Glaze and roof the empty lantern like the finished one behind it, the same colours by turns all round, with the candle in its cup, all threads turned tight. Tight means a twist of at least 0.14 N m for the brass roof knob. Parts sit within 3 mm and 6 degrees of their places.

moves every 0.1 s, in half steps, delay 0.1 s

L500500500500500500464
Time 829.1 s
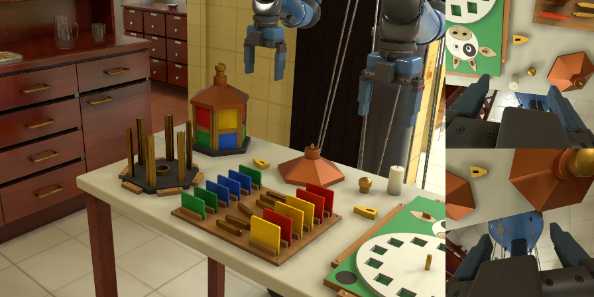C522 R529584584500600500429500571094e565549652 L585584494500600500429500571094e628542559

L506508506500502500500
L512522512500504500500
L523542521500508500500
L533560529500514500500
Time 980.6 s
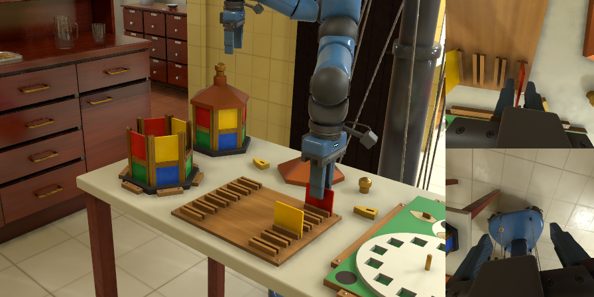C522 R510584671500600500532500595094e586549669 L552622483500600500567500575020e571551559

hold
hold
hold
hold
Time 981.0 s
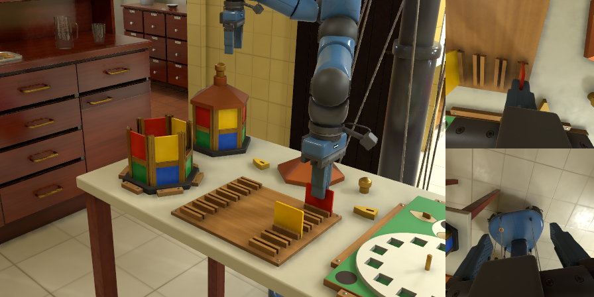C522 R510584671500600500532500595094e586549669 L551622483500600500567500575003e571551559

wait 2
L500494500
L500474502
L496450504
L478430513500506500500
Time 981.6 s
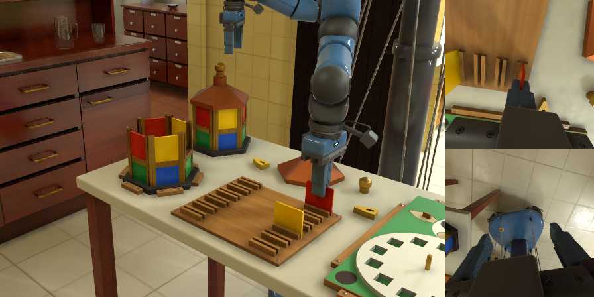C522 R510584671500600500532500595094e586549669 L551619483500600500567500575003e571551561

L455422527500512500500
L433436538500522500500
L417456548500530500500
L413468550502534500500
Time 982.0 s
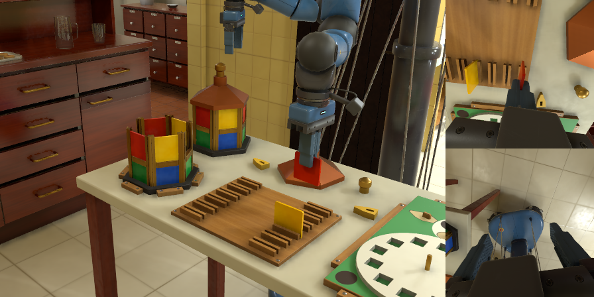C522 R510584671500600500532500595094e586549669 L540604490500600499575501566003e572552564

L417474548502538500500
L421476544500538500500
L425476544500538500500
L427476542502538502500
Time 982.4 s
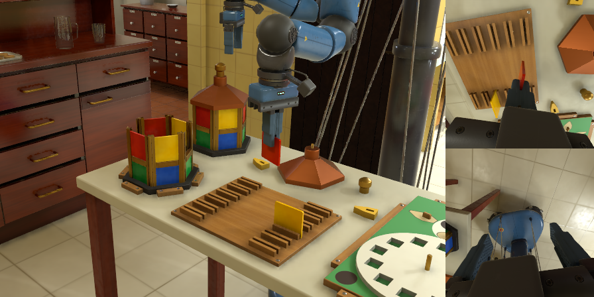C522 R510584671500600500532500595094e586549669 L522598500501600499590500543003e570551563

L427478542502538502500
L425478542500538500500
L425476544500538500500
L421474544502538502500
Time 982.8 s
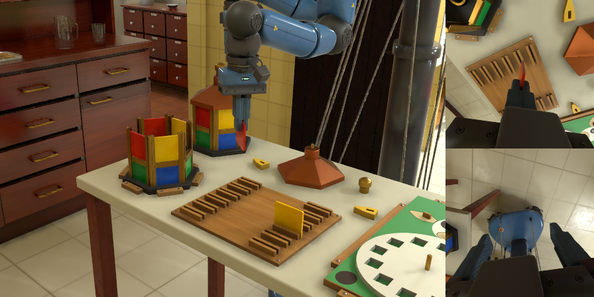C522 R510584671500600500532500595094e586549669 L506593509501600499599500515003e565551560

L419474546502538500500
L415474548500534500500
L417478548500530500500
L435484538502522502500
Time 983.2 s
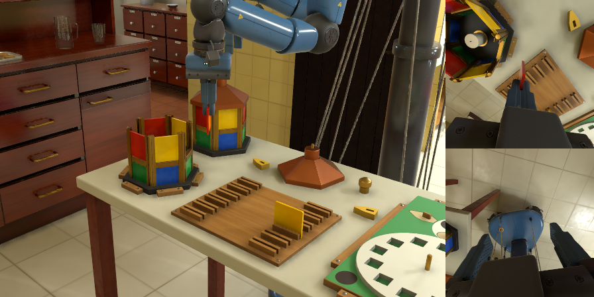C522 R510584671500600500532500595094e586549669 L488588520501600499599499488003e554549557

L457490525502512502500
L480496511
L494498504
hold
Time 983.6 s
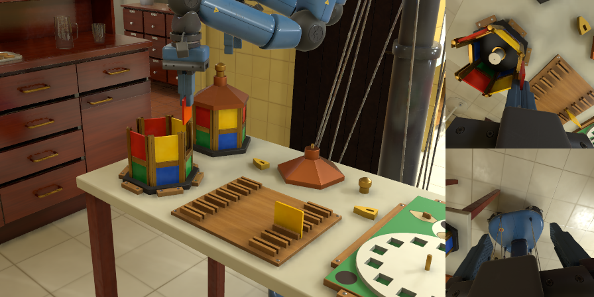C522 R510584671500600500532500595094e586549669 L480586525500600500598500480003e550548556

hold
L500502498
L500504496
L500510498
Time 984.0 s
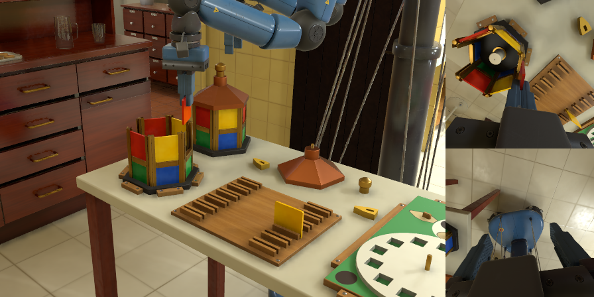C522 R510584671500600500532500595094e586549669 L480586524500600500598500480003e550548556

L500516498
L502518500
L502520500
L500532500
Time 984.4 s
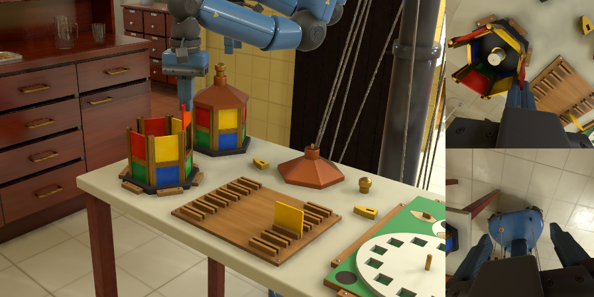C522 R510584671500600500532500595094e586549669 L480589524500600500598500480003e551548556

L500548500498500500500
L500558500
L500558498
L500544498
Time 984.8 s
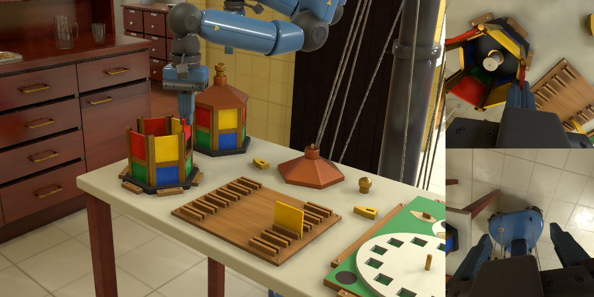C522 R510584671500600500532500595094e586549669 L480601524500600500598500480003e552549557

L500526498
L500510498
hold
hold
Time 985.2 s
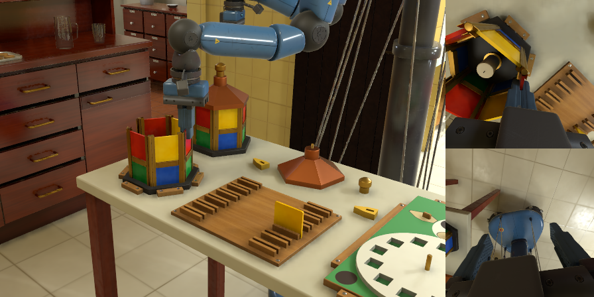C522 R510584671500600500532500595094e586549669 L480606524500600500598500480003e553549557

L500500498500500500517
hold
hold
hold
hold
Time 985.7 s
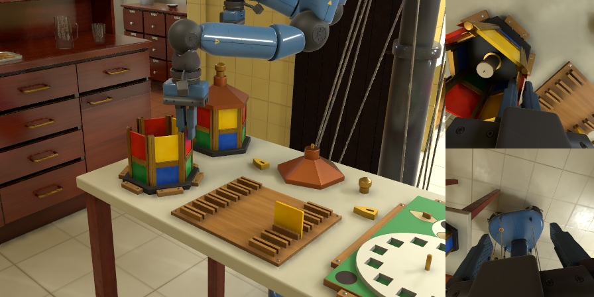C522 R510584671500600500531500595094e586549669 L480606524500600500598500480020e552549557

hold
L502486502
L502464502
L504444494
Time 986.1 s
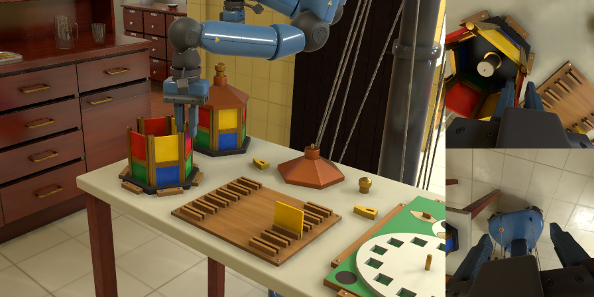C522 R510584671500600500532500595094e586549669 L480604524500600500598500480020e553549557

L512430484500496500500
L529444465500488500500
L550478441500478500500
L564508428500470498500
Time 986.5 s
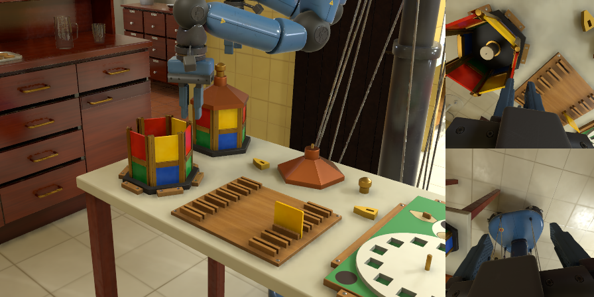C522 R510584671500600500532500595094e586549669 L486592516499600500599500489020e554549555

L564524426500466498500
L562530428500464500500
L558528434500464500500
L554524438498464500500
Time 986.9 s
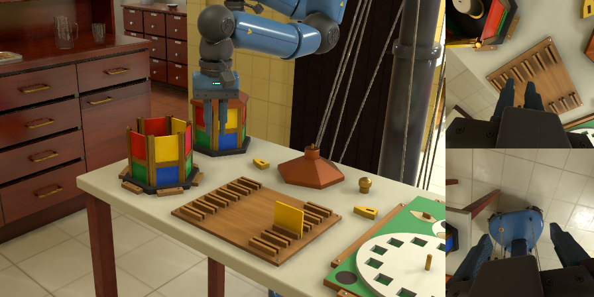C522 R510584671500600500532500595094e586549669 L499598501500600500599500515020e559550553

L552524437498464500500
L552524437500464500500
L552524437500464500500
L554526438498464498500
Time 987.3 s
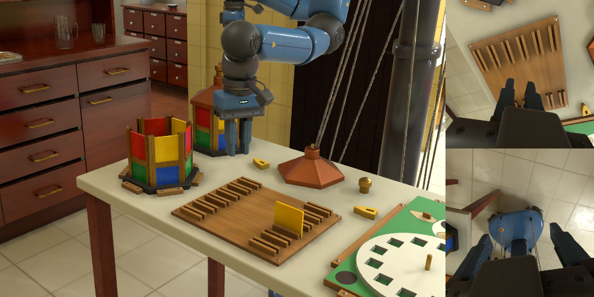C522 R510584671500600500532500595094e586549669 L511603487499600500591500542020e560549550

L556526436498464498500
L558528432498464500500
L562530428500464500500
L562538430500470500500
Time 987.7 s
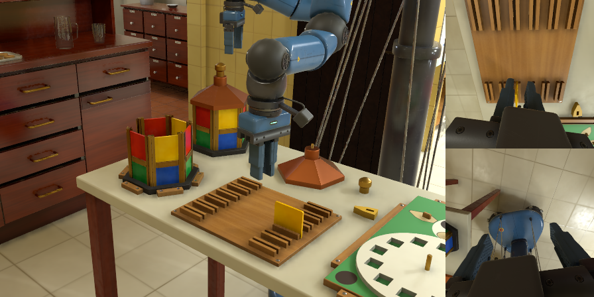C522 R510584671500600500532500595094e586549669 L524610472500600500576500565020e561548543

L554548436498476500500
L539552453498484500500
L521546477
L506532494
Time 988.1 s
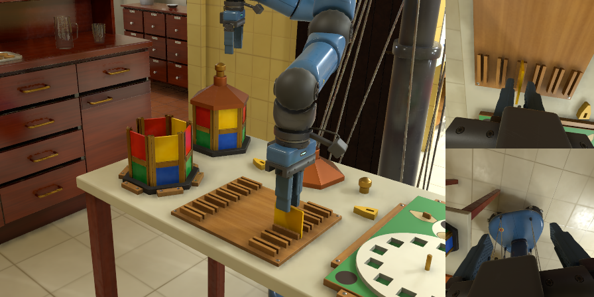C522 R510584671500600500532500595094e586549669 L533620462500600500567500574020e561545535

hold
hold
L500500500
hold
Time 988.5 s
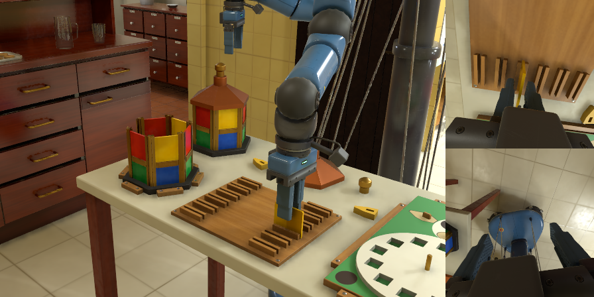C522 R510584671500600500532500595094e586549669 L533622462500600499567501574020e561545534

L500500500500498500500
hold
hold
L500498500500500500480
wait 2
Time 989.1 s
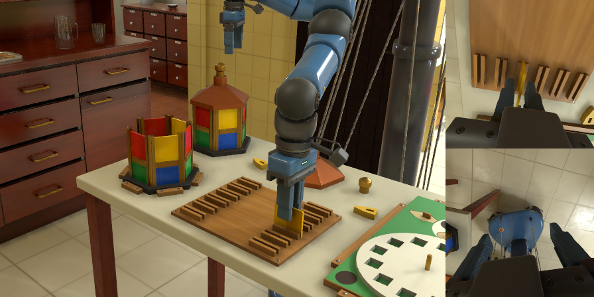C522 R510584671500600500532500595094e586549669 L533622461500600499567501575020e561545534

hold
hold
hold
hold
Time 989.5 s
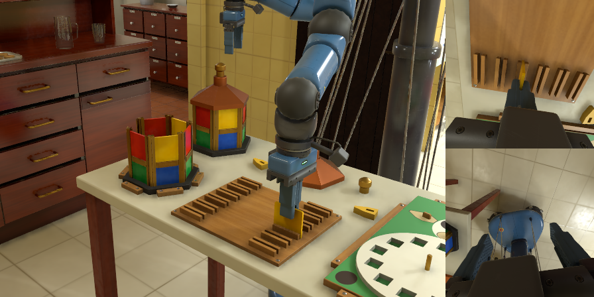C522 R510584671500600500532500595094e586549669 L533622461500600499567500575003e561545534

hold
L500486500
L500464500
L492442506500502500500
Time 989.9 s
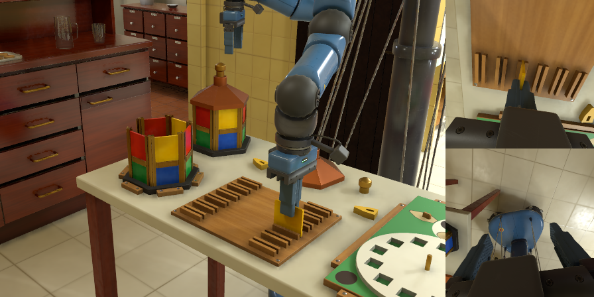C522 R510584671500600500532500595094e586549669 L533618461500600500567500575003e561545535

L477424517500506500500
L459424535502510500500
L438440552502514500500
L426458560502520500500
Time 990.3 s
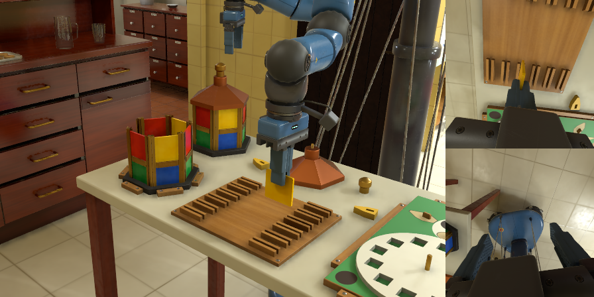C522 R510584671500600500532500595094e586549669 L524603468500600500572500570003e560547540

L422468564500526500500
L422470564500528500500
L422470564502530500500
L422470564502530500500
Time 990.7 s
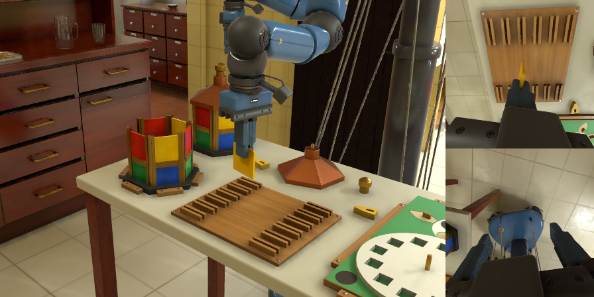C522 R510584671500600500532500595094e586549669 L507596482500600500585500553003e556547545

L422470564500532500500
L422470564500534500500
L422468564502534500500
L420472564502534502500
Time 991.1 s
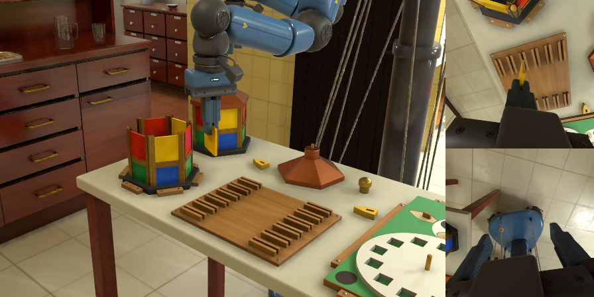C522 R510584671500600500532500595094e586549669 L490590497501600500595499530003e550546547

L420480564502534502500
L420486566500534500500
L420490566500534500500
L420494566500532500500
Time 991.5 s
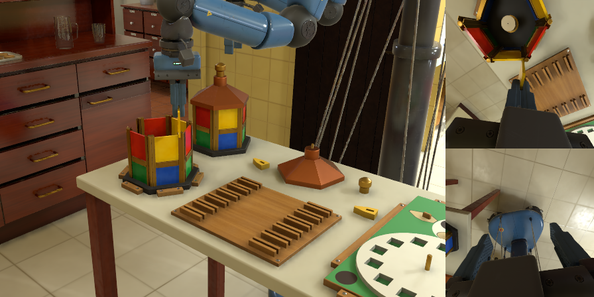C522 R510584671500600500532500595094e586549669 L474587509501600499600499508003e543545548

L418498566502528502500
L420500564502526502500
L424500562500522500500
L436498554500516500500
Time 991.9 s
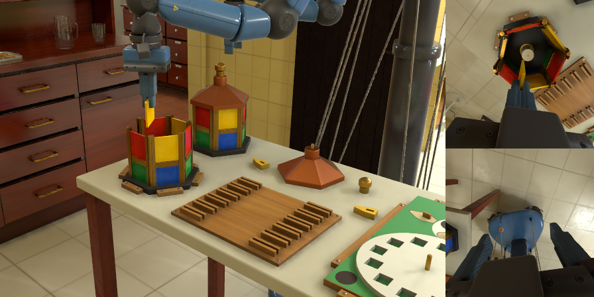C522 R510584671500600500532500595094e586549669 L457586524501600500599499487003e532540550

L455498539500510502500
L473500521500506502500
L490498508
L500498500
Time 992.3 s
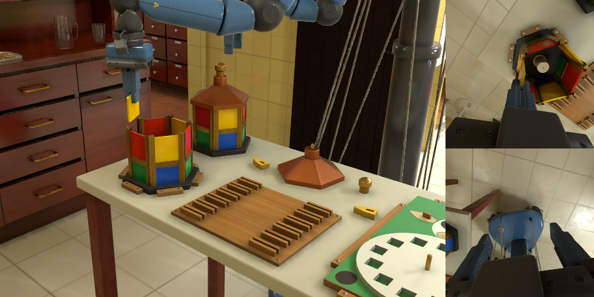C522 R510584671500600500532500595094e586549669 L448586531500600500598499479003e524536553

hold
hold
hold
L500500498
L500502498502500500500
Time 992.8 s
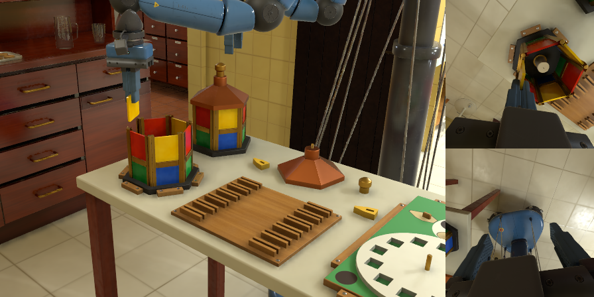C522 R510584671500600500532500595094e586549669 L448586531500600500598500480003e524536552

L502508498
L502516498
L500518500
L500520500
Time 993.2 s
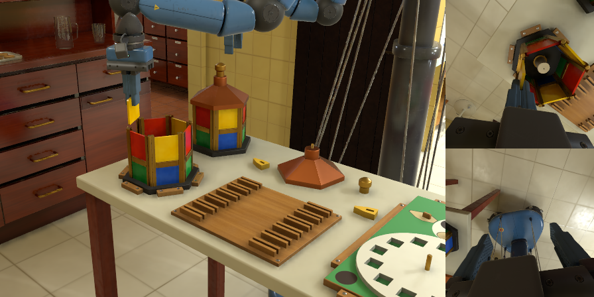C522 R510584671500600500532500595094e586549669 L448589530500600501598500480003e524536552

L500532502
L502548500
L502556500
L502556500
